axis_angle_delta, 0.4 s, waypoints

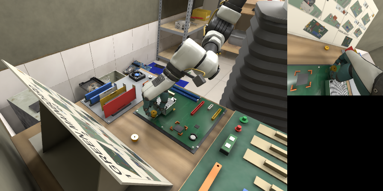R 441 -423 29, 0 1 -100, 63 -77 -1, 6, tips 16 33 124, 16 64 125, 7 45 62, -10 43 56, -22 42 51. Base. Camera 848 -298 441, -72 -29 -62, -38 92 1

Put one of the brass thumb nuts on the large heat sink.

position: 0.0 -0.2 0.0; rotation: -0.01 0.01 -1.00 54.9; gripper: 0.0; thumb: 0.1 1.5 -0.5; index: 0.2 -1.5 -0.5; middle: 0.0 0.0 0.0; ring: 0.0 0.0 0.0; little: 0.0 0.0 0.0
base: 0.0 0.0 0.0
